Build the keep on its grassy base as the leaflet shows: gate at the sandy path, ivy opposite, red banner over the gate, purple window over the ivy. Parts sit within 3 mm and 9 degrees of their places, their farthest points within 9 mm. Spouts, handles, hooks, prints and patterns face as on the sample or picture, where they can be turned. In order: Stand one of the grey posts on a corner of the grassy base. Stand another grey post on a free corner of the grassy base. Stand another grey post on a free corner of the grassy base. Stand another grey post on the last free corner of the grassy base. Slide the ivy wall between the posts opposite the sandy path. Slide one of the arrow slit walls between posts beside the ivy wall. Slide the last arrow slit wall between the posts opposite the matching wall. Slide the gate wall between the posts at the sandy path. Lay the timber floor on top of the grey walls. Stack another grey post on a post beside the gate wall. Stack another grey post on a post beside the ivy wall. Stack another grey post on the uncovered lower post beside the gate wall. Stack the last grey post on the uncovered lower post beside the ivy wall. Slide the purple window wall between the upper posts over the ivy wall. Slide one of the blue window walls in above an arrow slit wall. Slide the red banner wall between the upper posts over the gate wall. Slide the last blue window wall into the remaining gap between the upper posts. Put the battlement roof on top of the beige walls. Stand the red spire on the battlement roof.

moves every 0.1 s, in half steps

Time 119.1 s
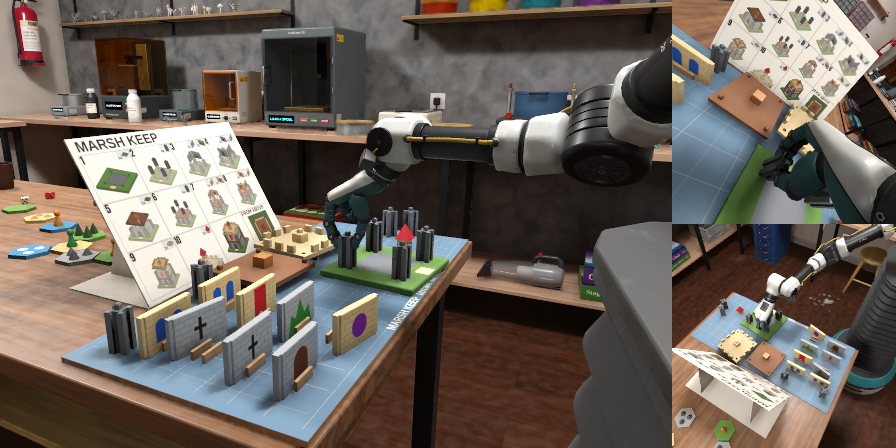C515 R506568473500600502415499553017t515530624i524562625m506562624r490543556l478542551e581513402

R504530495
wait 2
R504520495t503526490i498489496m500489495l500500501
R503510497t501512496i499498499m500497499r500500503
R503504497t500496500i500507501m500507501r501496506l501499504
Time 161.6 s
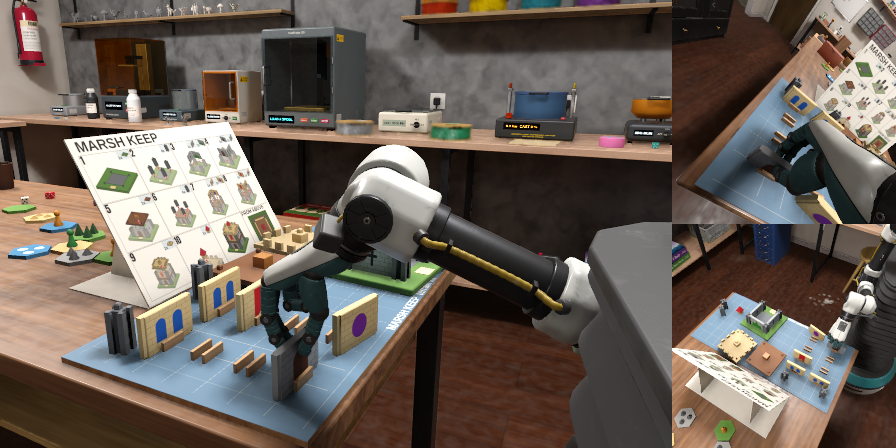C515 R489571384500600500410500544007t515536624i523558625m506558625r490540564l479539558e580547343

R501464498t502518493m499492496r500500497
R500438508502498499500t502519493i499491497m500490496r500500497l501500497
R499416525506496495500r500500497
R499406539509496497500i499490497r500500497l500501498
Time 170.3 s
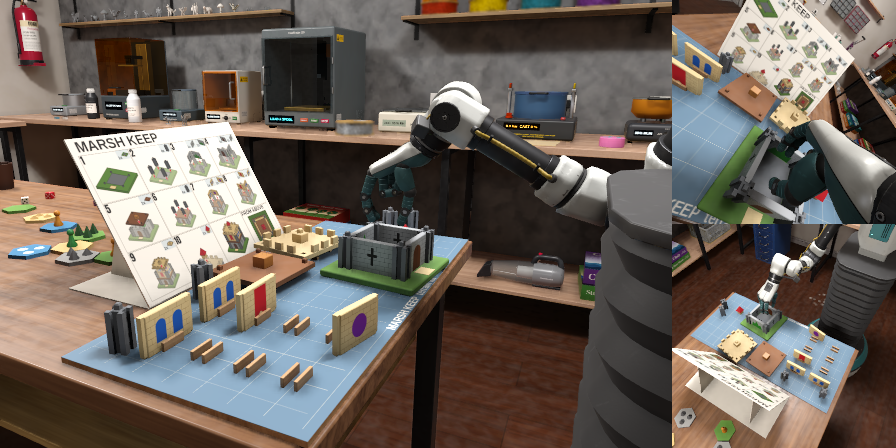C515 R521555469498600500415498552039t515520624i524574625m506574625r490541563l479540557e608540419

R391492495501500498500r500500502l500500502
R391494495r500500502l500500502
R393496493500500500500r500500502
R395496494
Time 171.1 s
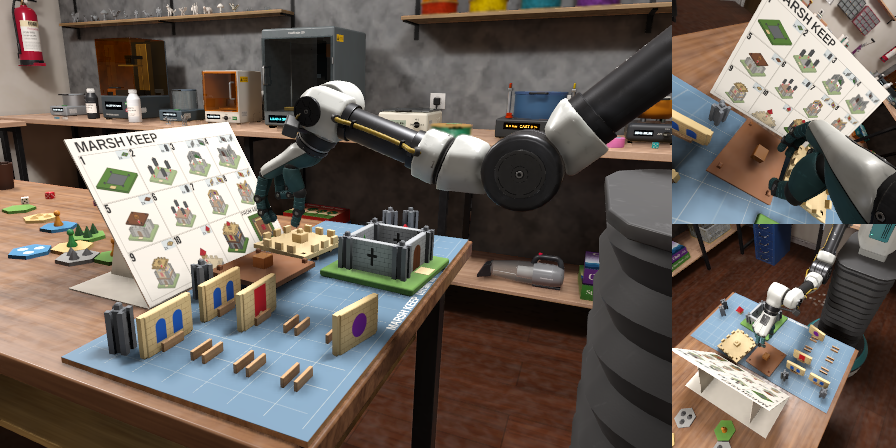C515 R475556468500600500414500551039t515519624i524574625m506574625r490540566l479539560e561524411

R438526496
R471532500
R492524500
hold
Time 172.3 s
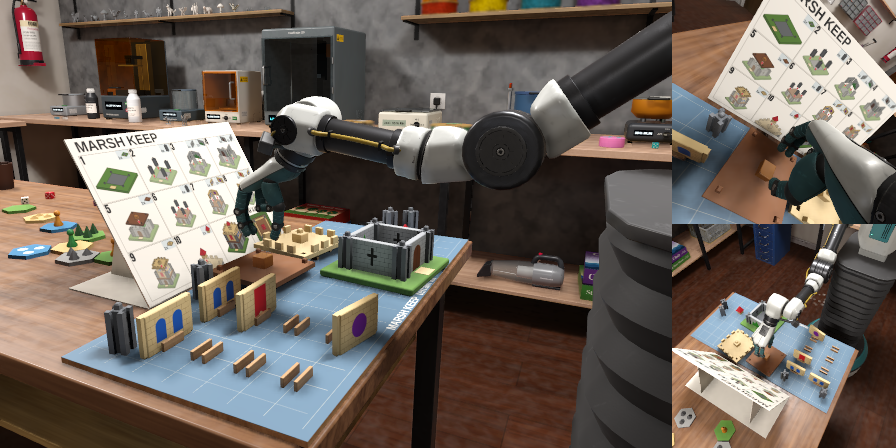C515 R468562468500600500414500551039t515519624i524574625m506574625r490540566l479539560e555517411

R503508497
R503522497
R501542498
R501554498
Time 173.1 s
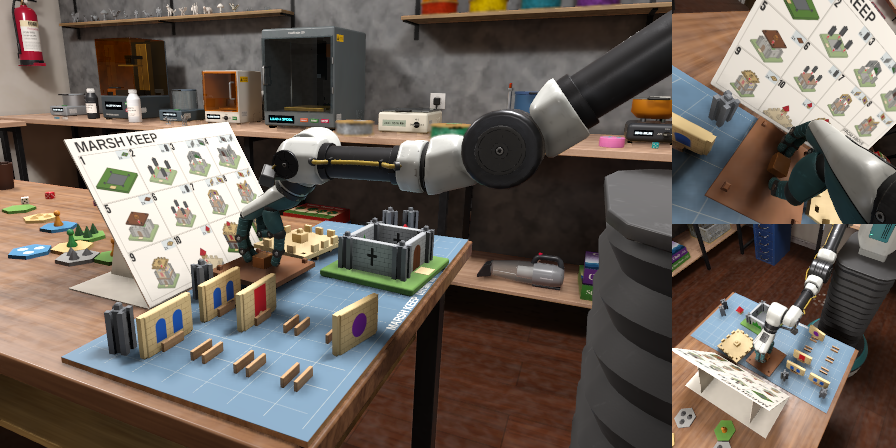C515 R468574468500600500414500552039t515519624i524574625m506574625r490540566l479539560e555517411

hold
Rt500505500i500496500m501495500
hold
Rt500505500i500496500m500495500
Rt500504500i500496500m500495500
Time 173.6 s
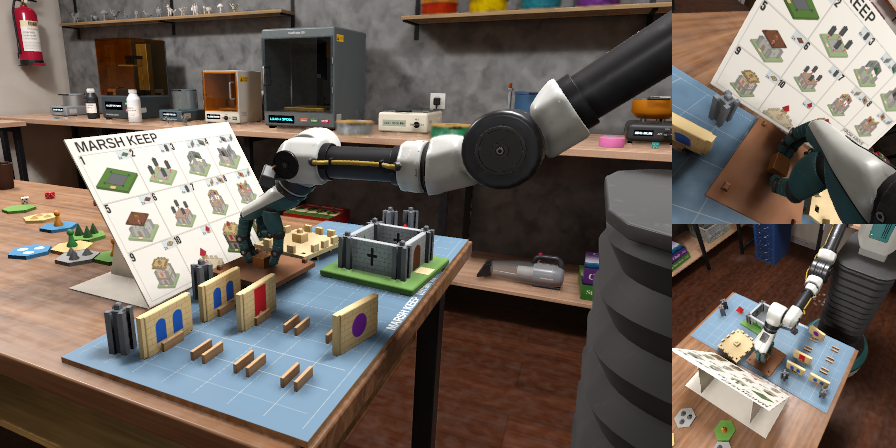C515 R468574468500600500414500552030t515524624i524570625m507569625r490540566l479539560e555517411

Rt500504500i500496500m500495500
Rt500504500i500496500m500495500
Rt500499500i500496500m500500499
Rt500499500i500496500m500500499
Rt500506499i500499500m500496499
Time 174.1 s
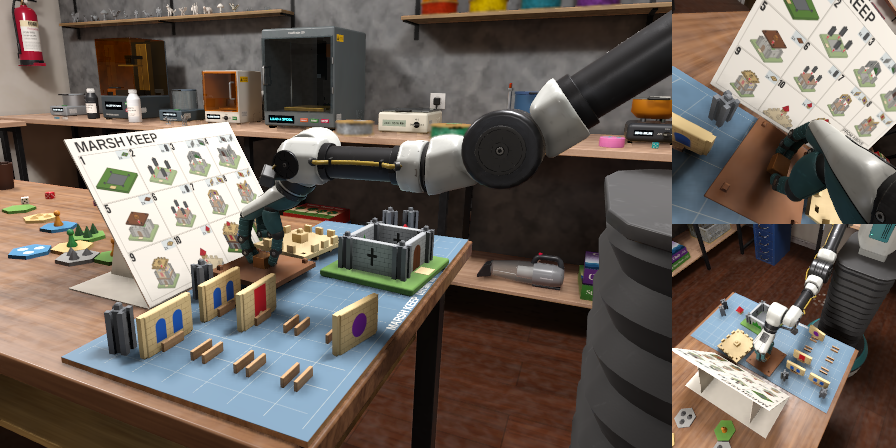C515 R468574468500600500414500552026t515525625i524565626m507566625r490540566l479539560e555517411

Rt501517496i499495499m499491498r500500498l500501498
Rt502526492i498491497m499488496r500500497l500500497
Rt503527491i498489496m499487495l501500497
R501492498i499488496m500486494r500500497l501500497
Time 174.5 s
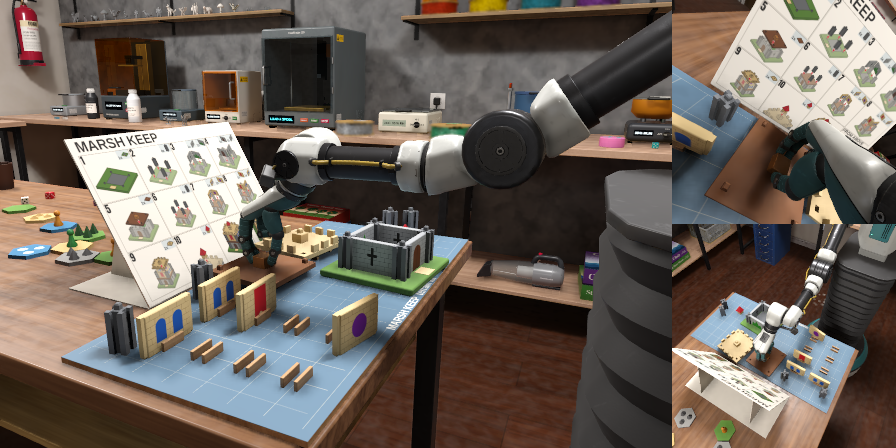C515 R468574468500600500414500551022t515528624i523565625m506565625r490540563l479539557e555517411

R503476497i499488496r500500497
R505452497l500500498
R513424500r500500497l500500498
R527408502
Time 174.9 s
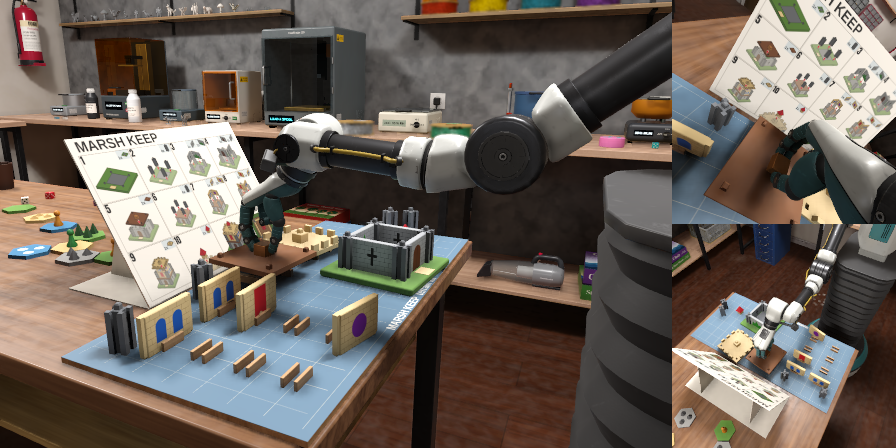C515 R470566468500600500414500551021t516528624i524565625m507564625r490540560l479539554e557519411

R550414507r500501497l500501498
R574432510
R592456515
R598472514r500501498l500501499
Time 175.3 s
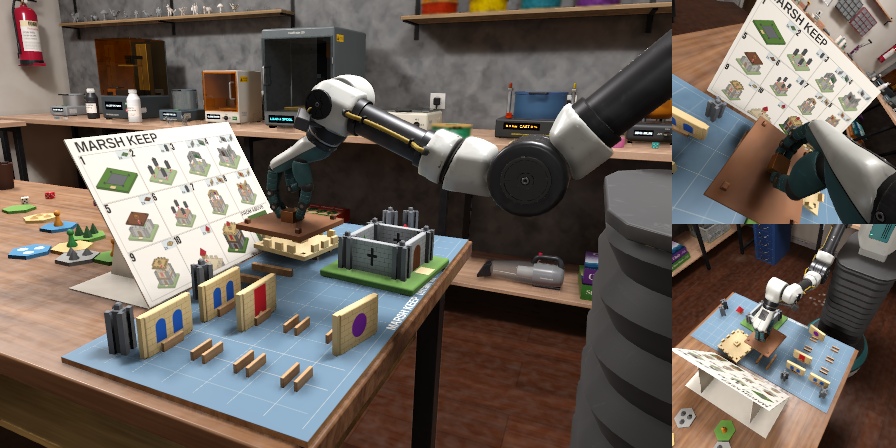C515 R484552470499600500414499552021t516528624i524565625m507564625r490541558l479540553e566527412

R602484516
R602488516
R602490516r499501499l500501499
R602490514
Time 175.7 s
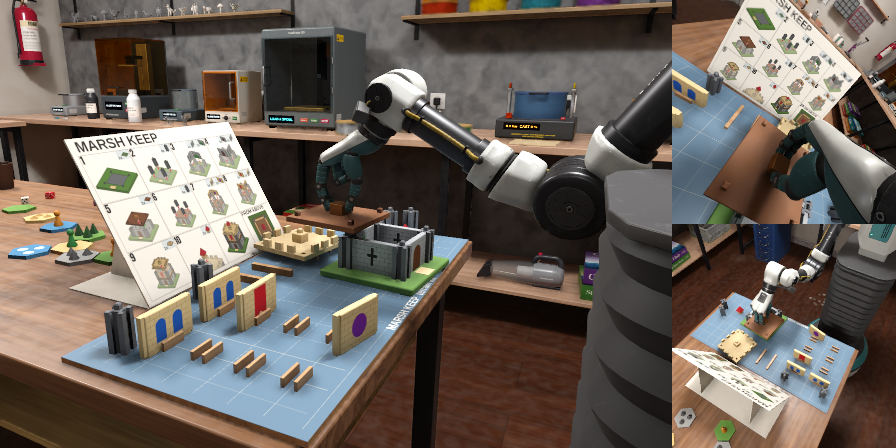C515 R506551474500600500414500551021t516528624i524565625m507564625r490542556l478541551e585535418

R596494514500502500500
R588500514
R562512508
R535520502
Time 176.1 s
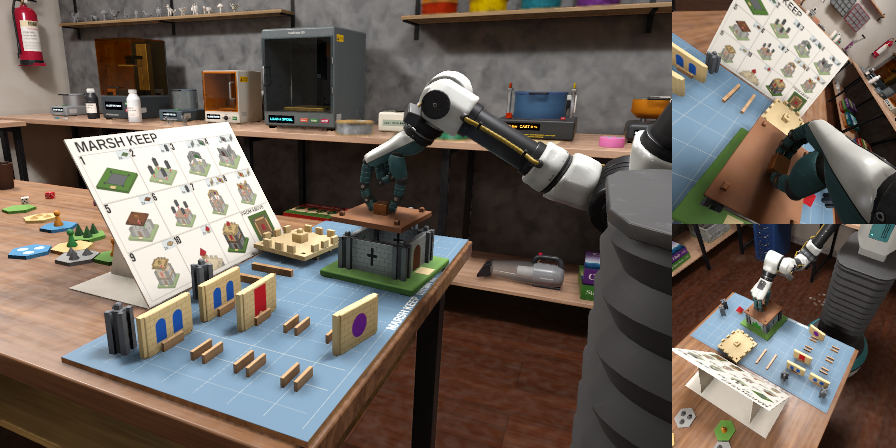C515 R524552477499600500415499552021t516528624i524565625m507564625r490542556l478542551e607536426

R513514500
hold
hold
hold
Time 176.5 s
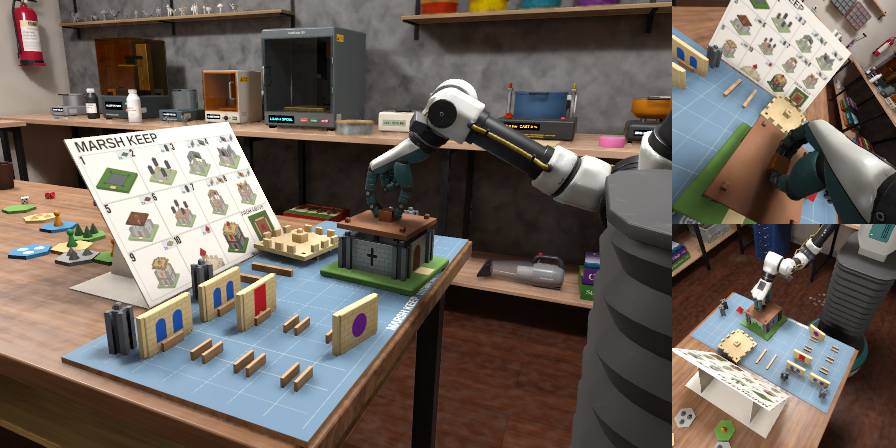C515 R525555477500600500415500552021t516528624i524565625m507564625r490542556l478542551e610537426

hold
hold
hold
R501496498501498498500
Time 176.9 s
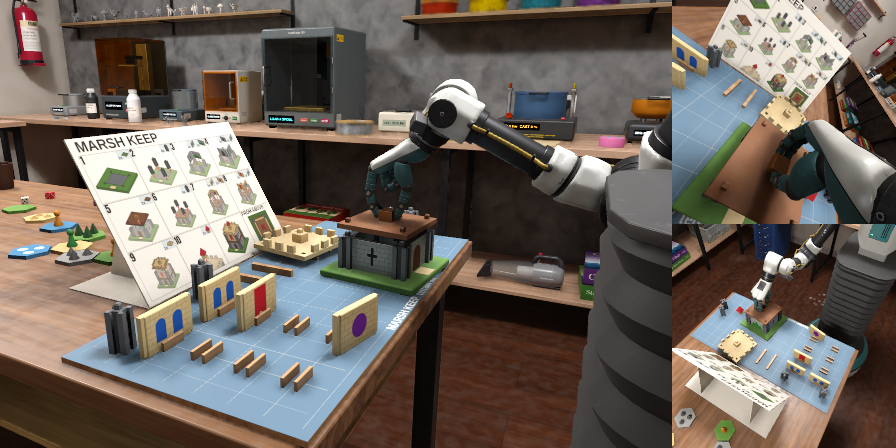C515 R526555477500600500415500552021t516528624i524565625m507564625r490542556l478542551e610537427

R499498498
R499498498
R501498496501500498500
R501500496
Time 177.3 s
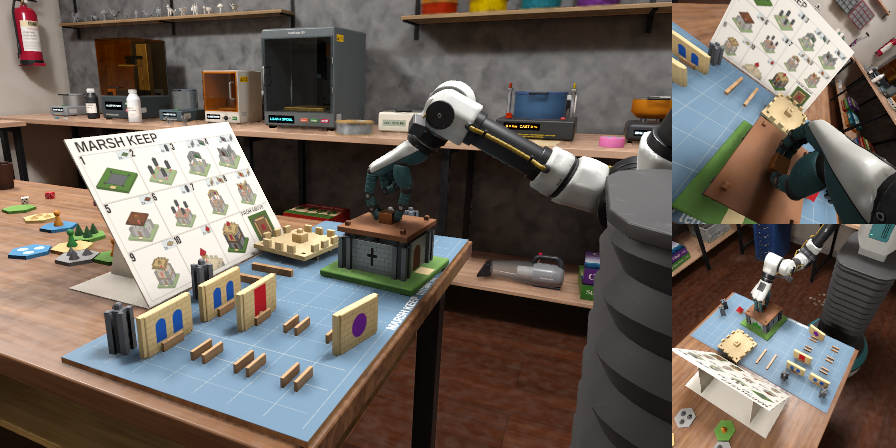C515 R526556477501600500414501551021t516528624i524565625m507564625r490542556l478542551e609537426

R501502498
R501502498
R501502498
R501504498
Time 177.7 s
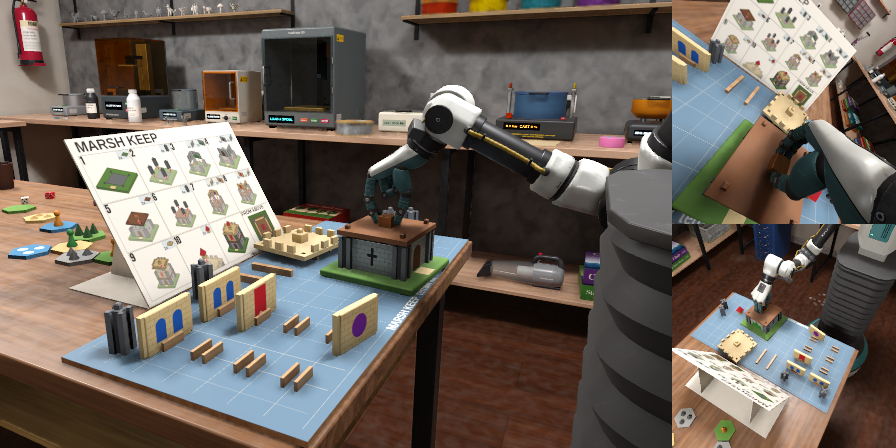C515 R525558477501600500414501551021t516528624i524565625m507564625r490542556l478542551e609537425

R503506497
hold
R503500497
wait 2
R501500498t500513496i499494498m499492497
R501498498t500499500i500499500m500499500
Rt500498500i500502500m500502500
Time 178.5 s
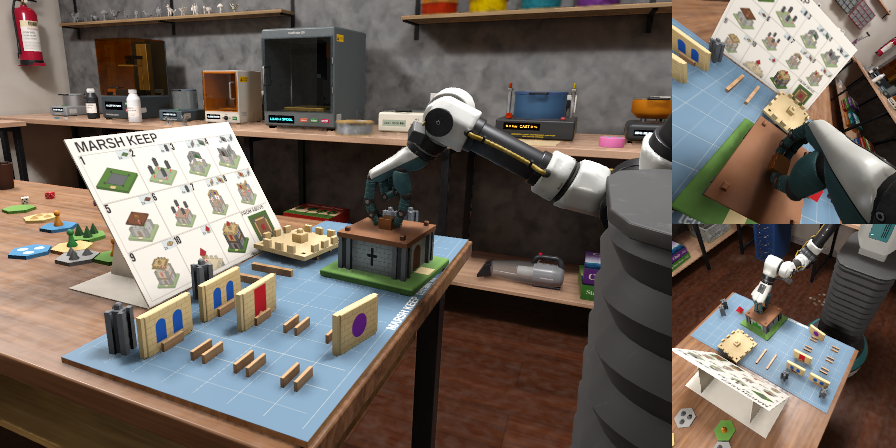C515 R525559477501600500414501551023t516527624i524565625m507565625r490542556l478542551e609537425

Rt500496500i500504500m500504500
R501494498t500492500i500509500m500509500r500499502l500499501
R501490498i500509500m500509500r500498506l501497503
R501482498t500496500i500505500m499505500r500499505l500499504
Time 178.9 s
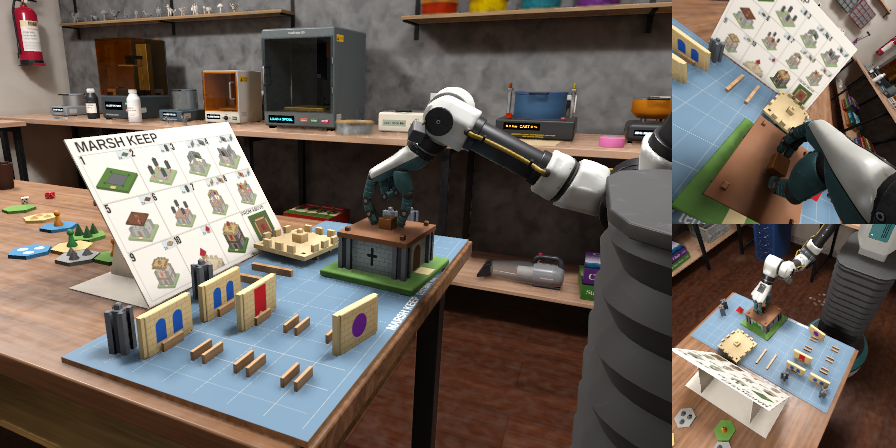C515 R526558477501600500414501551038t516520625i524573625m507573625r490541558l478540552e609537425

R501474498i500501500l500499503
R499460502500502500500t499501500r500500502l500501504
R500450513500506500500r500500502
R507466546500514500500r500500502
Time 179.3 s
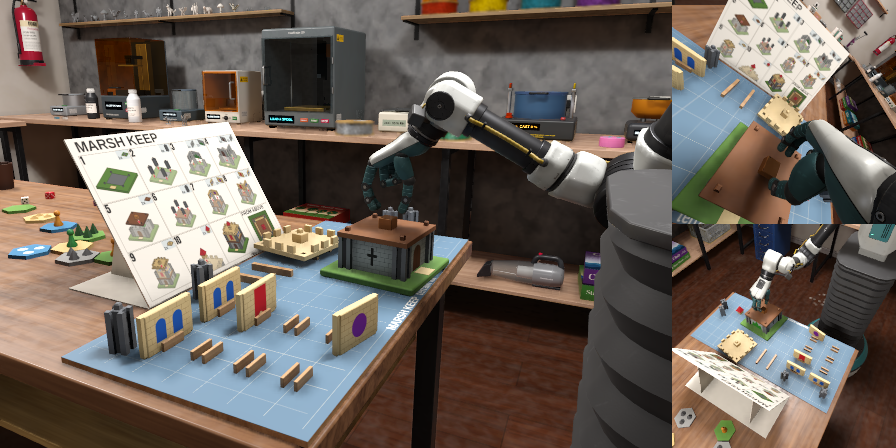C515 R526551479501600500415501553040t515519625i524574625m506574625r490540562l478540557e608535429

R512488581499524502500r500500502l500500501
R515504598499530502500r500500502
R512510600502530501500r500500502l501499501
R513512598502530501500r500500502
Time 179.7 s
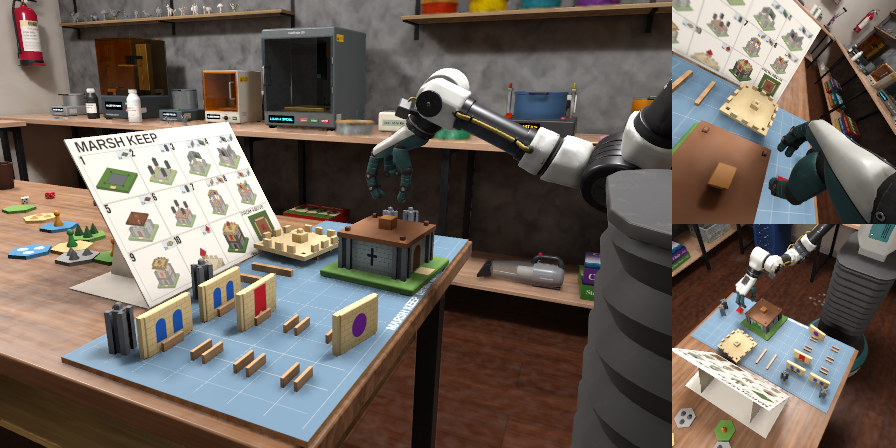C515 R528551499501600499428501569039t515520625i524574625m506574625r490540565l478540558e606529437

R513512596502530501500
R515514598502532501500l500499501
R515516598502532501500
R514518594502530501500
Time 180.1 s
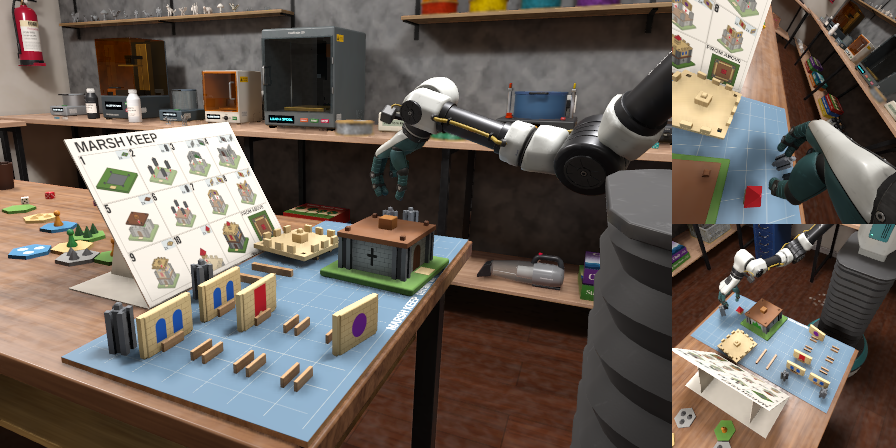C515 R531555520500600499445501584039t515520625i524574625m506574625r490540566l478539559e598523443

R510520584502526501500
R508526559502520501500
R504528530502512501500
R502518509502506499500
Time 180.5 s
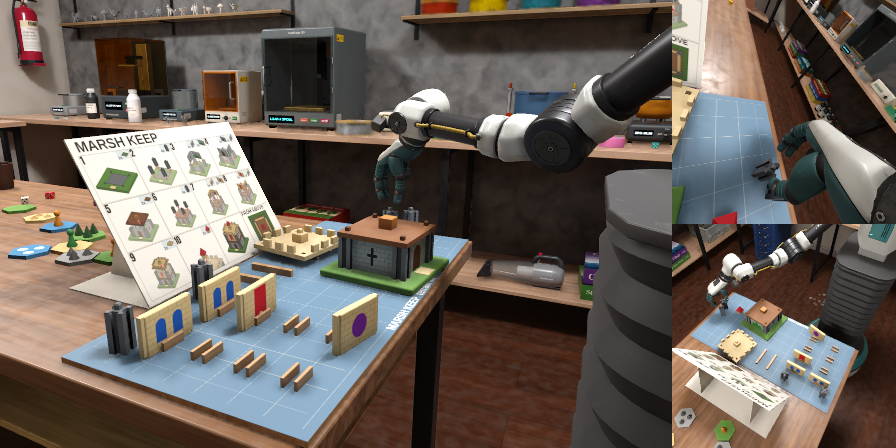C515 R533561534500600499459501591039t515520625i524574625m506574625r490540566l478539560e588515446

R500502500
hold
R501496496
hold
hold
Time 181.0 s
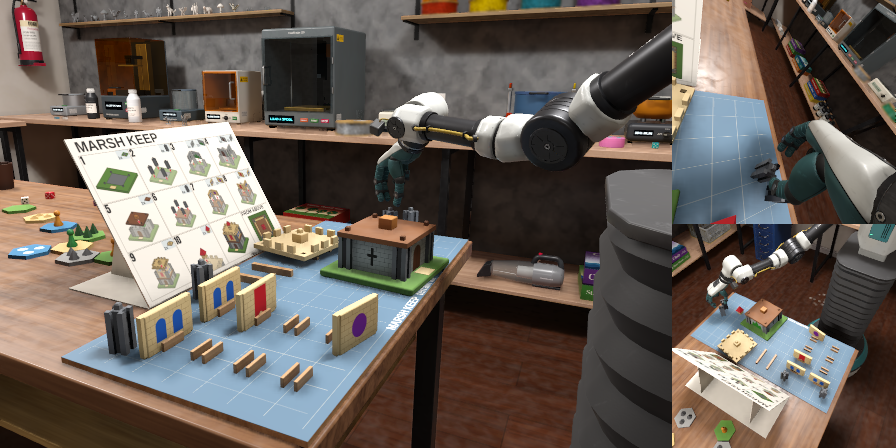C515 R533562535500600500459501591039t515520625i524574625m506574625r490540566l478539560e588515446

hold
hold
R501496496
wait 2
R501506496502500501500
R501520496
R501530496
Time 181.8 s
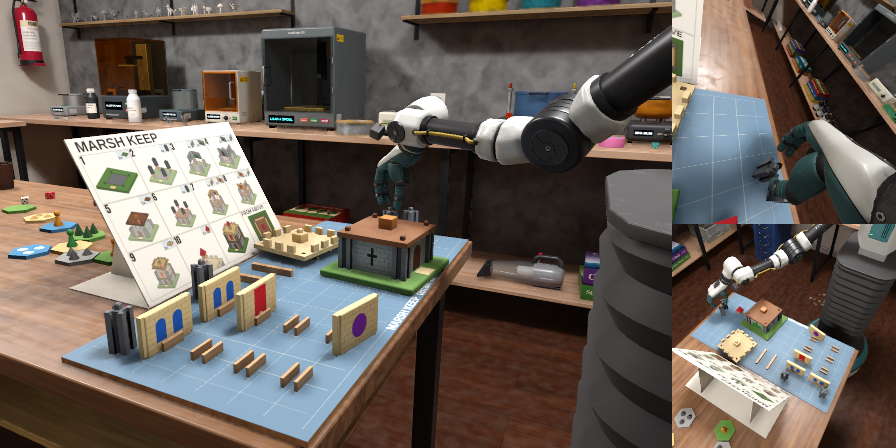C515 R533565535500600500459500591039t515520625i524574625m506574625r490540566l478539560e587516445

R501530496
R501522496
R501512498
R501504498
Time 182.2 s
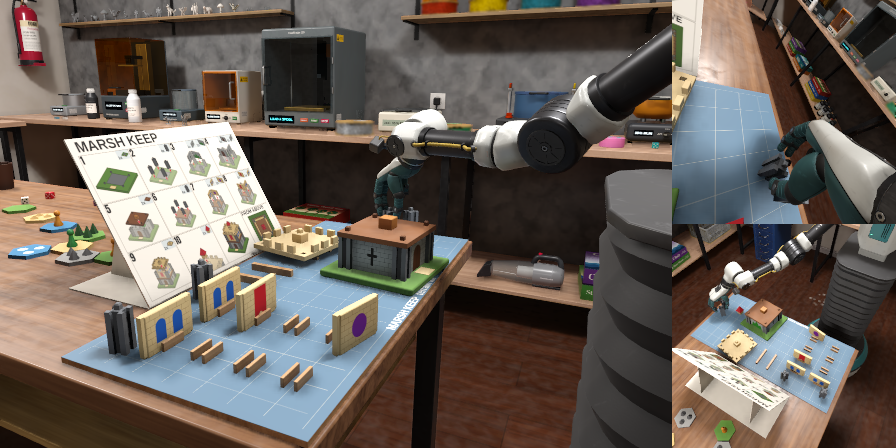C515 R533571535500600500459500591039t515520625i524574625m506574625r490540566l478539560e586516444

hold
hold
hold
Rt500506500i500495500m500495500
hold
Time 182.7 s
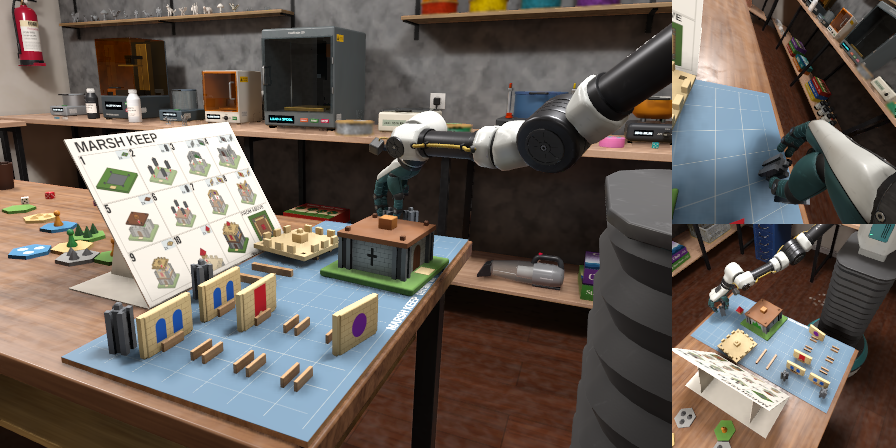C515 R533571535500600500459500591034t515522625i524572625m506572625r490540566l478539560e585516444

Rm500495500
Rt500505500i500495500m500495500
Rt500504500m500495500
Rt500505500i500495500m500495500
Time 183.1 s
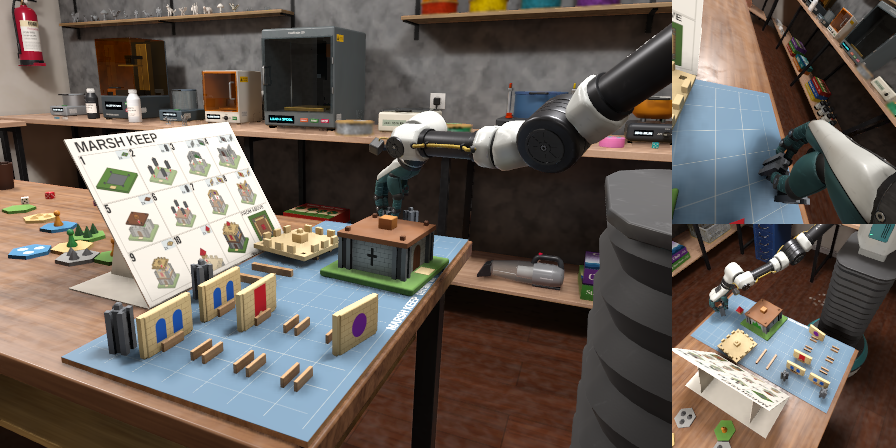C515 R533571535500600500459500591023t515528625i524566625m506566626r490540566l478539560e586516444

Rt500505500i500495500m500495500
Rt500500499i500495500m500499500
Rt501508498i499497499m500496498r500500499
Rt502517495i499495498m500493497r500500497l501501498
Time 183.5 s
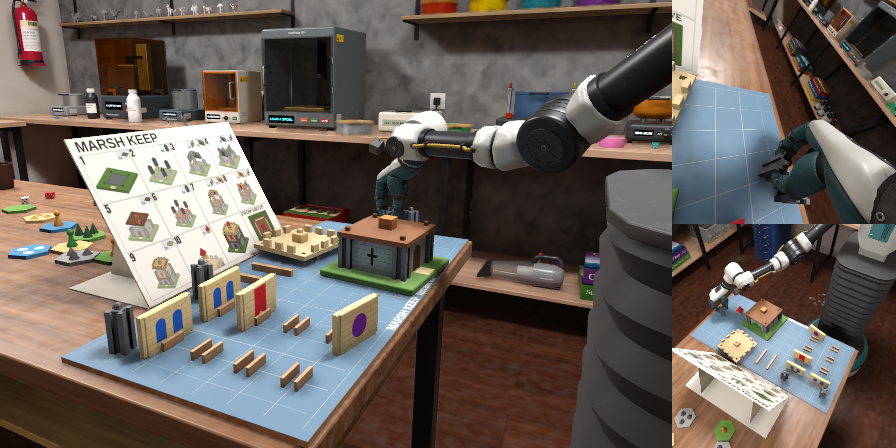C515 R533571535500600500459500591020t515528624i524564625m506564625r490540566l478539559e585516444

Rt502524492i498492497m500490496l501501497
R501496496r500500497
R501484496t502521493i498490497m499489496r500500497l501501498
R501462496l501501498
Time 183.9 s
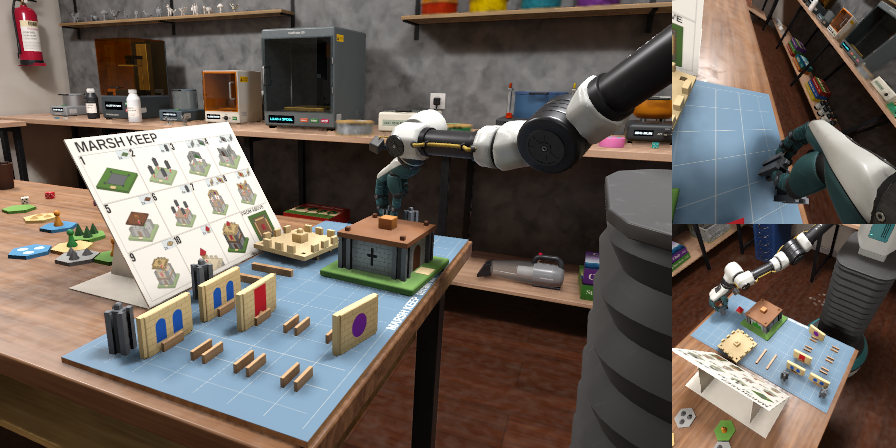C515 R533569535500600500459500591018t515531624i523564625m506564625r490540562l479540556e586516444

R504444487501496502500r500500497l500500498
R510436465499486502500l500500498
R515436444500478500500r500501497l500500498
R516444425500474500500
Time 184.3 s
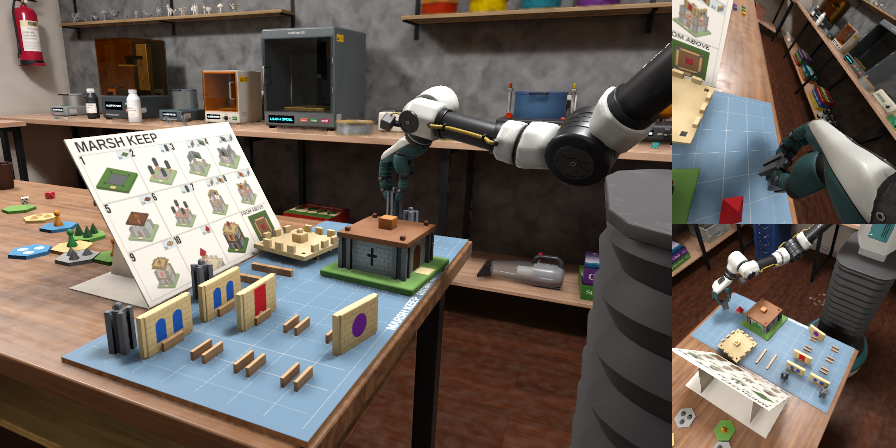C515 R535557527499600501449499586018t515531624i523564625m506563625r490541559l479540553e597520444

R518456411500472500500t501520493r500501498l500501498
R518460403498470499500
R520462397498468499500r500501498l500501498
R521462396498466499500
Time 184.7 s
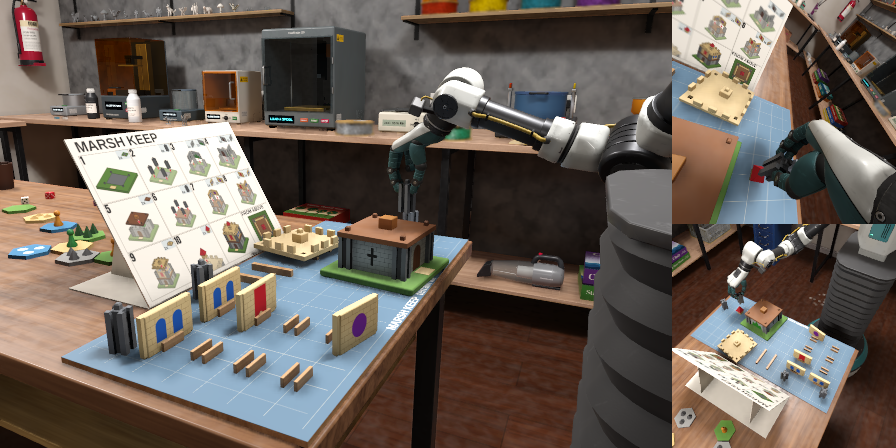C515 R539549506500600501432499573018t515531624i523564625m506563626r490542557l478541551e617524443

R521464396500468500500
R520466397500468500500
R518474403498470499500
R513492427496478499500
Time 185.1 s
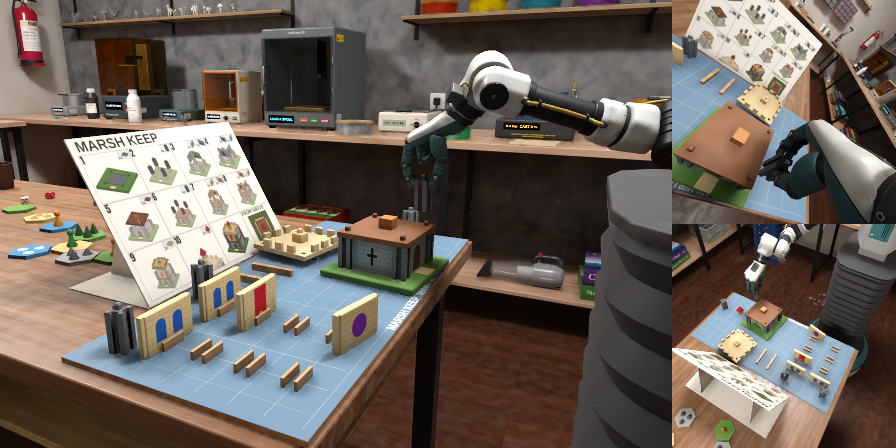C515 R543544485500600502417499556018t515531624i523564625m506563626r490542556l478542551e637516446

R507512454498486499500
R500514479498494501500
hold
hold
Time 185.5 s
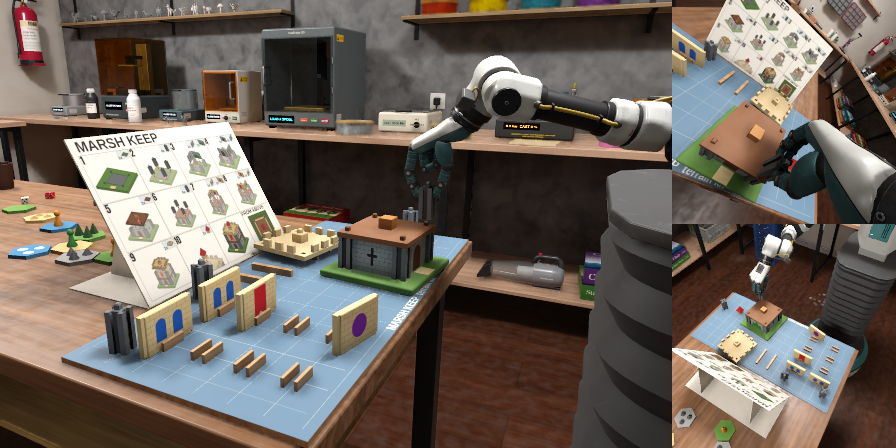C515 R544546481500600500415499552018t515531624i523564625m506563626r490542556l478542551e641514446

hold
hold
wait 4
R498500499
hold
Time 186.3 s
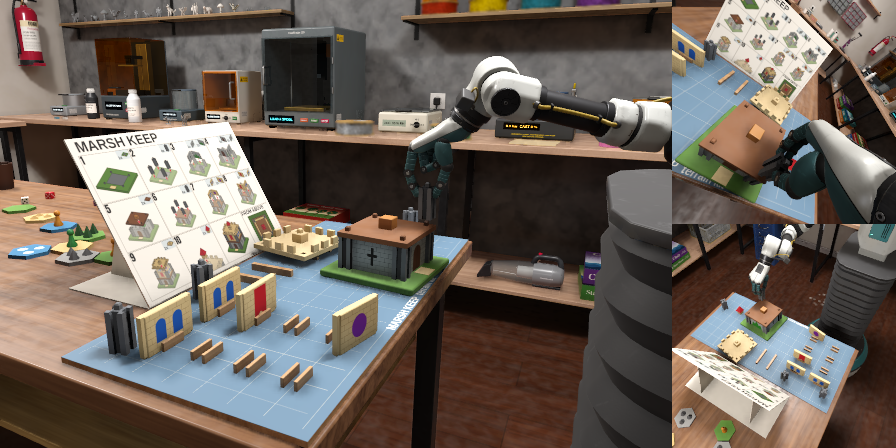C515 R544546482500600500415500552018t515531624i523564625m506563626r490542556l478542551e641515446

R498498499
hold
hold
R499498496504494501500
R501500496505490504500
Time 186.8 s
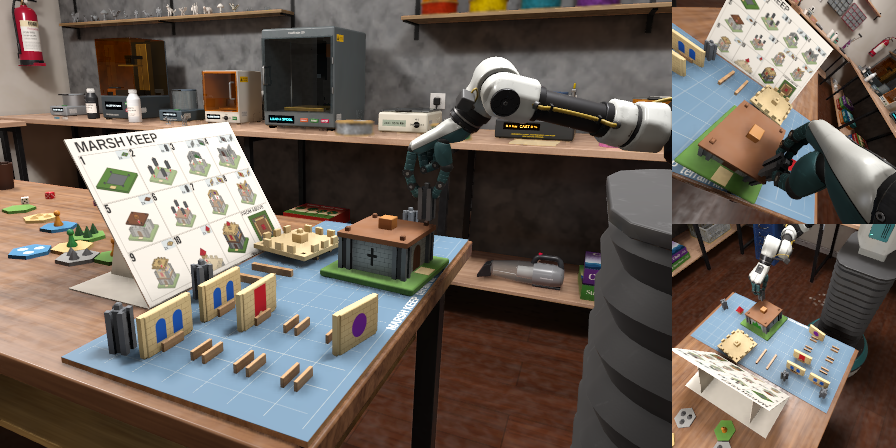C515 R544546482499600501414499551018t515531624i523564625m506563626r490542556l478542551e641514446

Rt500520494i500490497m500489495r499501500
R501502498
R499504498
R499508498
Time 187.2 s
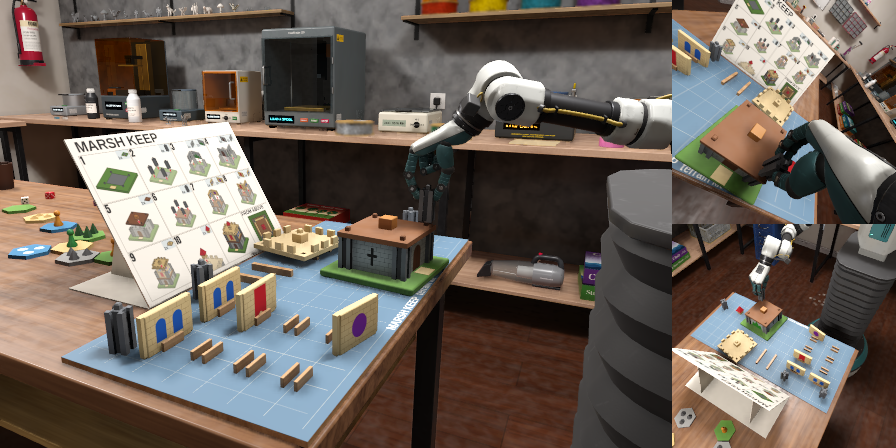C515 R544548482498600502413497549018t514530624i524563625m507563625r490543556l478542551e643513446

R499512498
R499514498
R501514498
Rt503521493
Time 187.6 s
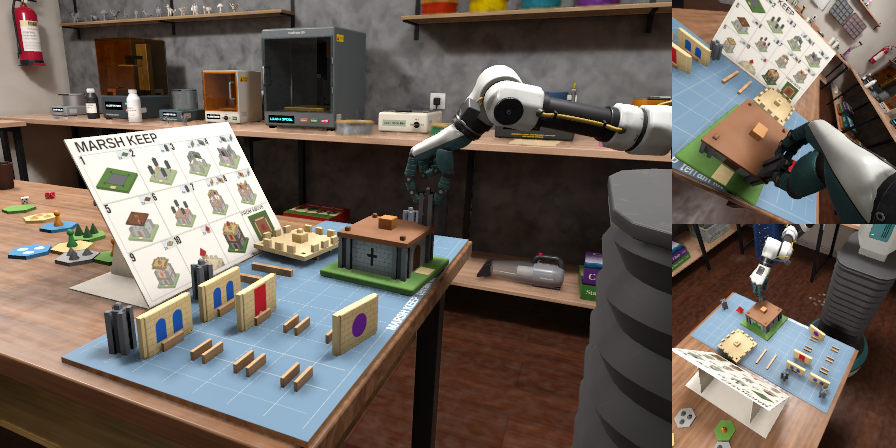C515 R544549481497600503413496548018t514530624i524563625m507563625r489543556l478542551e642515445

hold
hold
R501516498
R501524498
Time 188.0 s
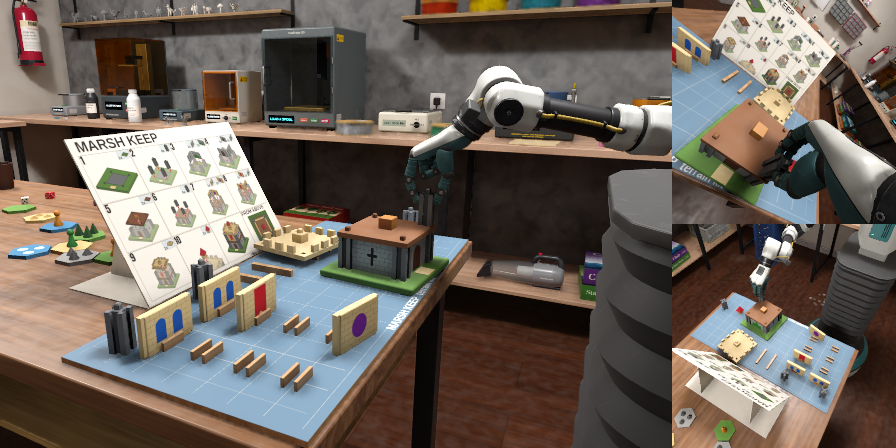C515 R544550481497600503413496548017t514530624i524563625m507563625r489543556l478542551e642515444

R501524498
hold
hold
R501522498
